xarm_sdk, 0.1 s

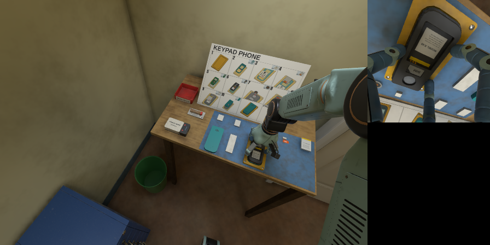R 467 64 28, 1 1 -100, 6 100 1, 71, tips 0 -45 146, 37 22 146, -36 22 145. Base. Camera 40 235 693, 54 20 -82, 35 -94 0
arm.set_servo_cartesian([467.0, 64.5, 28.0, 179.6, 0.3, 176.6])
arm.set_gripper_position(426)
arm.move_thumb(0.0, -45.1, 145.7)
arm.move_index(37.2, 21.5, 146.1)
arm.move_middle(-36.5, 22.1, 145.0)
base.move(0.0, 0.0, 0.0)

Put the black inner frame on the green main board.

arm.set_servo_cartesian([467.0, 64.5, 26.1, 179.6, 0.3, 176.6])
arm.set_gripper_position(427)
arm.move_thumb(0.0, -46.2, 146.7)
arm.move_index(38.2, 22.1, 146.9)
arm.move_middle(-37.5, 22.6, 146.5)
